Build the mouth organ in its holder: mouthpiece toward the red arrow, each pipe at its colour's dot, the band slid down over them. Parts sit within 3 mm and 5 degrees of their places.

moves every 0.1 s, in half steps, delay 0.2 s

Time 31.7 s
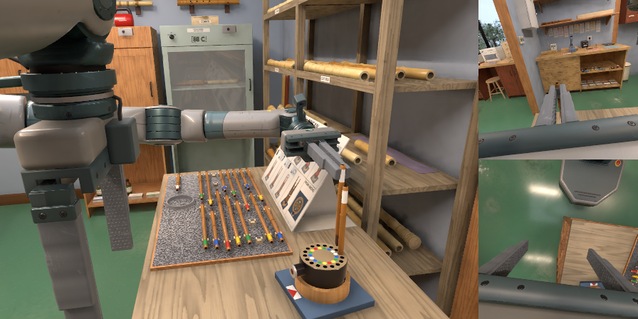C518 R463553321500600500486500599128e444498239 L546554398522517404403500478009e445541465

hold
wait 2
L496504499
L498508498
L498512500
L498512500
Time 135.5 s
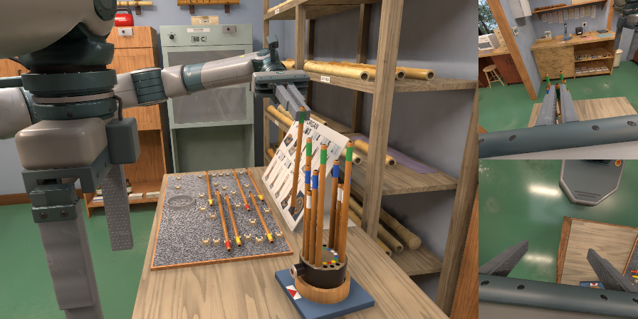C518 R463553321500600500486500599128e444498239 L531528415520531407402500479009e433519488

L526514461
L513516480498498498500
L503510493
hold
hold
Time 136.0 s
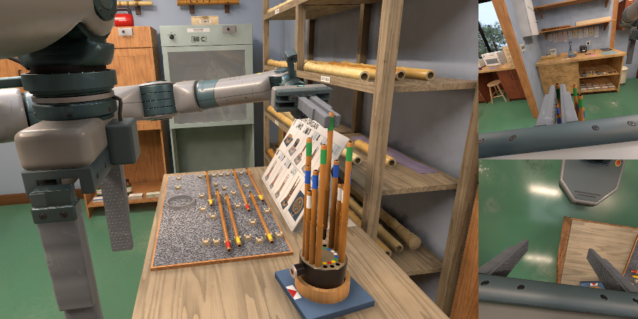C518 R463553321500600500486500599128e444498239 L541530402522518404403500478009e441526476

hold
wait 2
L494498501
hold
L494498501
hold
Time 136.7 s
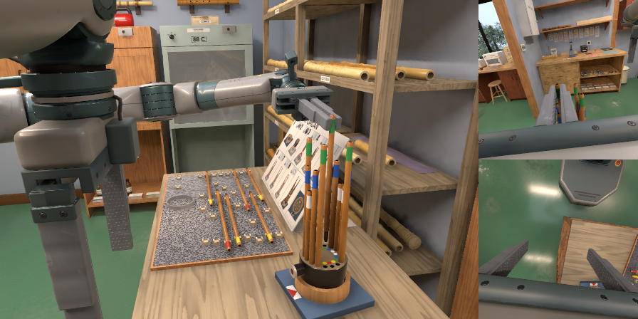C518 R463553321500600500486500599128e444498239 L541530402522518404403500477009e441527476

hold
L496504501
L496510501
L496516501
L496516501
L496520499
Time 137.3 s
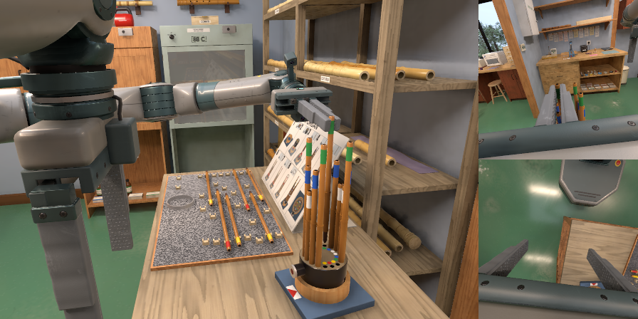C518 R463553321500600500486500599128e444498239 L541531402522518404403500477009e441527476

L496524499
L496532499
L496536501
L496528501
hold
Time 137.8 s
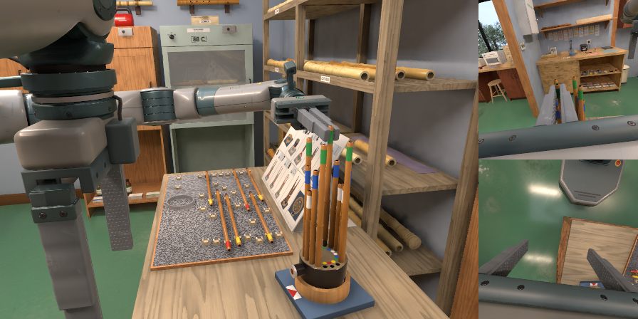C518 R463553321500600500486500599128e444498239 L541537402522518404403500477009e441531477

hold
hold
L498500500500500500510
L498500500500500500508
hold
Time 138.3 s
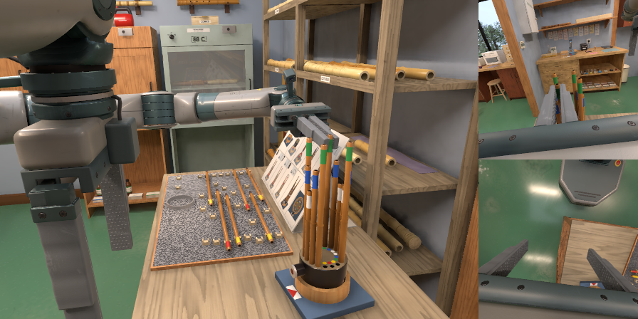C518 R463553321500600500486500599128e444498239 L541540402522517404403501477009e441533477

hold
L494484503
L493462509
L489456518506500501500
L482470525521502505500
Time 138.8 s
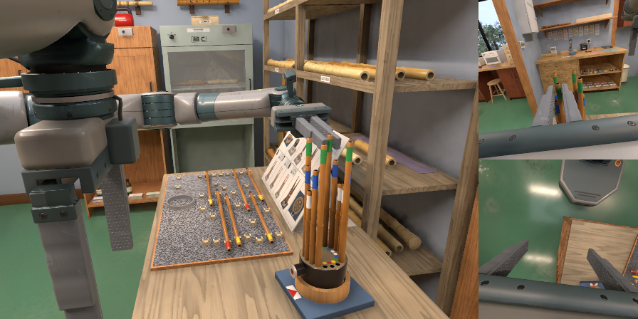C518 R463553321500600500486500599128e444498239 L541540402522517404403500477017e441533477

L475496531534502507500e495434509
L471520531542502509500
L469538532546502509500
L469548533548502510500
L471552535548502510500
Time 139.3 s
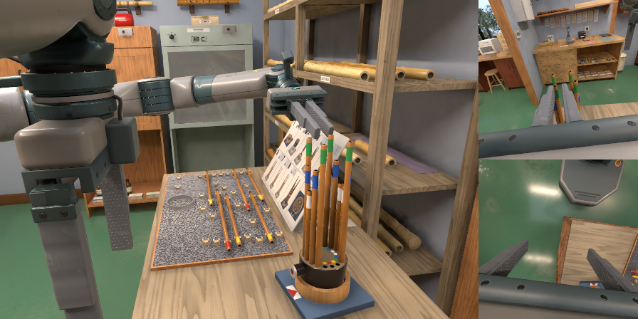C518 R463553321500600500486500599128e444498239 L538536407521533408402501478017e439522480

L469554533550502510500
L469558533550502508500
L469560535550502508500
L470564537548502508500
L470568537548502510500
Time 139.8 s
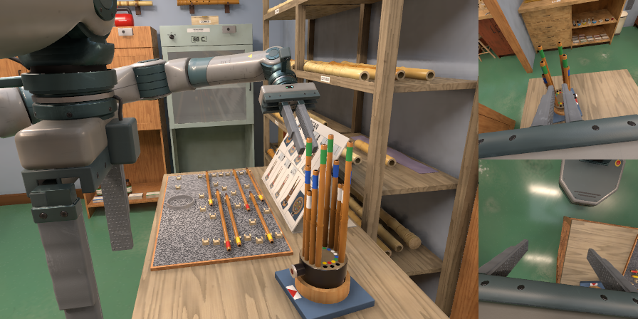C518 R463553321500600500486500599128e444498239 L532548415516564425402502480017e437511481

L467572536548502510500
L470574537548502510500
L470576537548502510500e513476469
L470580539548502510500e513480467
L468584540548502510500e517486465
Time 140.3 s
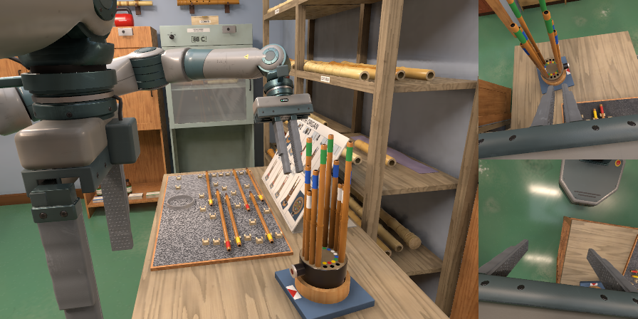C518 R463553321500600500486500599128e444498239 L526563422510587452402502482017e437505480

L468588540548504510500e520494460
L468590542548504508500
L470592539550502508500
L470594539548502508500
L472598537546502509500
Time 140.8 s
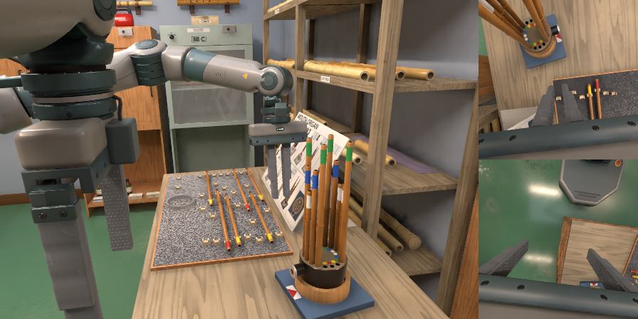C518 R463553321500600500486500599128e444498239 L520582431503599486401501485017e440501473

L477592530536502508500
L483582519523500504500
L491558510
L494532503504500499500
hold
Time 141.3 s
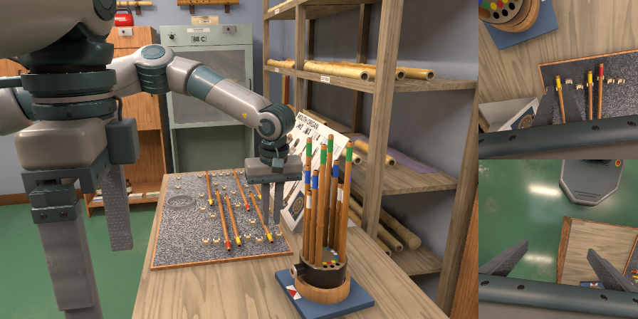C518 R463553321500600500486500599128e444498239 L515602438498599516401500486017e445506464

hold
hold
L500514502500500500497
L500532502e510542496
L500542502e508550499
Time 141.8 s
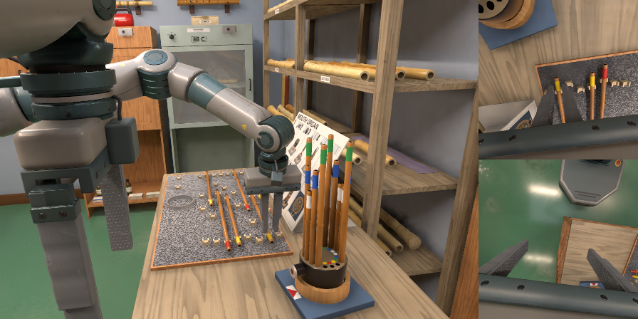C518 R463553321500600500486500599128e444498239 L514607438498598517401500486017e446508464

L498540502
L498526500
hold
hold
L498498500
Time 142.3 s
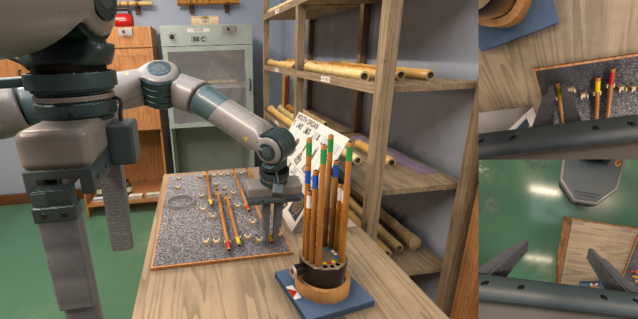C518 R463553321500600500486500599128e444498239 L515614439497598517401500486014e446515464

hold
hold
hold
L498498500500500500486
hold
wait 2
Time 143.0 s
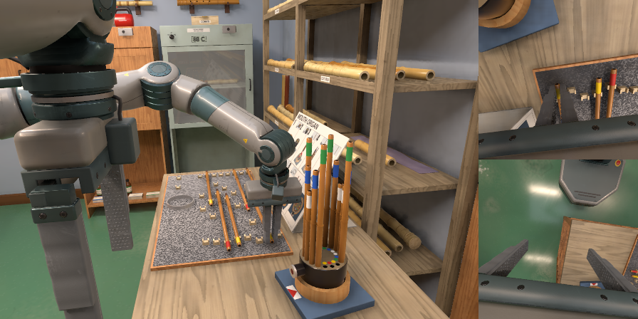C518 R463553321500600500486500599128e444498239 L515615438498598517401500486009e447515464

L498494500
L498472500498500498500
L500444498494500499500
L504410489483500497500
L509386478473498494500
L512368474465498494500
L513362469460498492500
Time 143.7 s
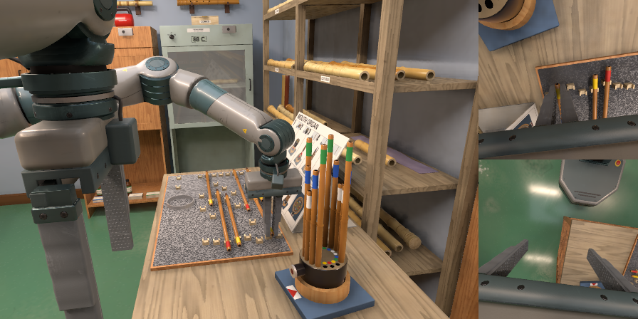C518 R463553321500600500486500599128e444498239 L515607438498599514401500486009e445511466

L513360467456498493500e472464537
L515358465456498491500
L517358465454498491500
L517356465454498491500
L517360465452498492500
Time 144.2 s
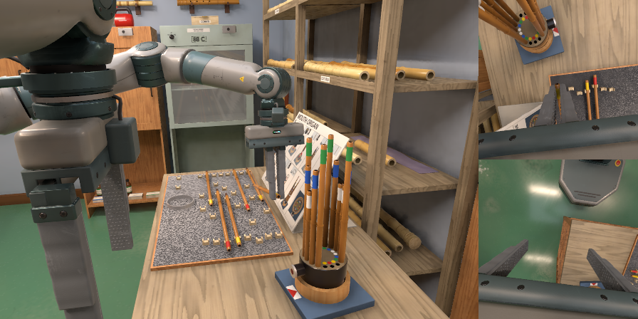C518 R463553321500600500486500599128e444498239 L519578431504599485401501484009e438501476

L517364465452498490500
L517368465452498490500
L517374465452498490500
L517382465452498490500e499506504
L517392465452498490500e504510501
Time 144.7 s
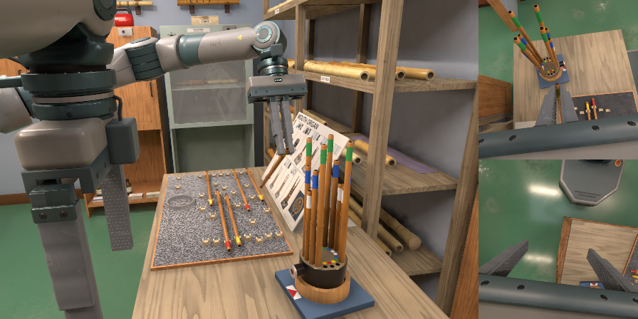C518 R463553321500600500486500599128e444498239 L523549423510587452402502482009e434499481

L517404467452498490500e505520503
L515414467452498490500e507530505
L515426469452498492500e505538505
L515436469450498490500
L515450469450498490500
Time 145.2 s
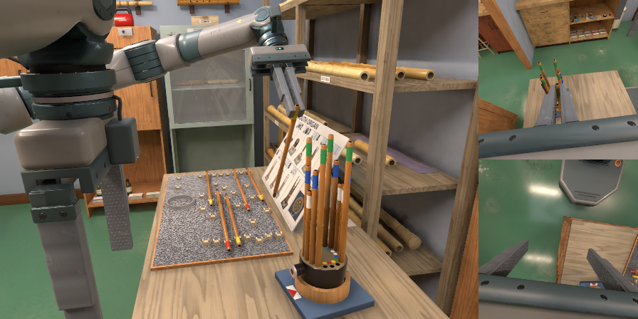C518 R463553321500600500486500599128e444498239 L527526416516564425402502480009e434501483

L515460469450498490500
L517470467452498490500
L520478460456498491500
L525486445468498493500
L529494430481498497500
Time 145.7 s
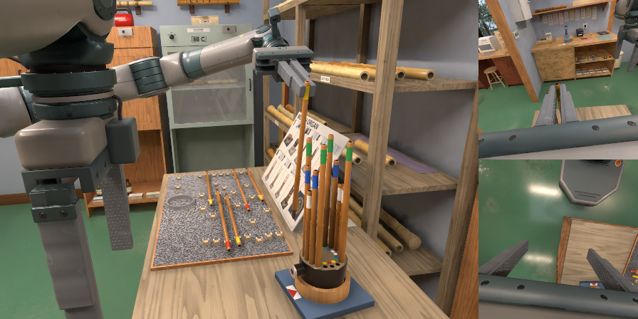C518 R463553321500600500486500599128e444498239 L531515409521532408402501478009e434513485

L527498419
L521500418
L510500423
L499502435
L494508454e508504485
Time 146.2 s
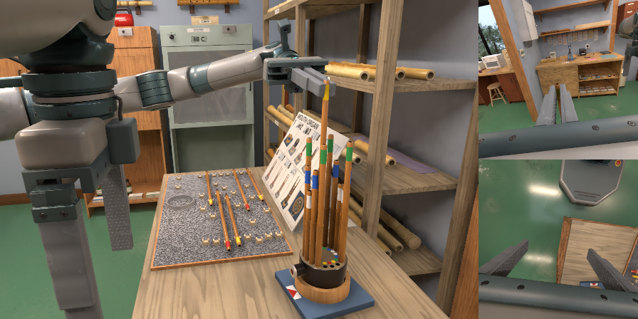C518 R463553321500600500486500599128e444498239 L537514395522518404403500478009e440519478

L493516469e508510489
L495514485e507506491
hold
hold
hold
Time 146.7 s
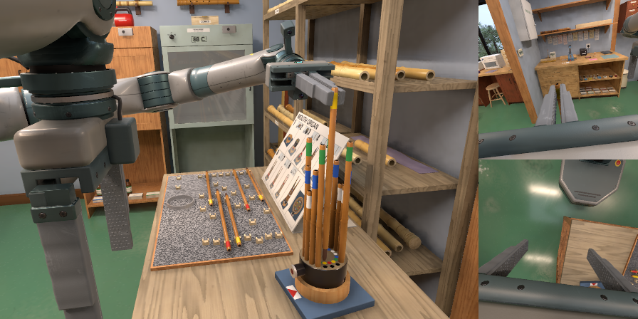C518 R463553321500600500486500599128e444498239 L537516385522518404403500477009e442520475

L496498501
hold
L498500500
L498506500
L500510500
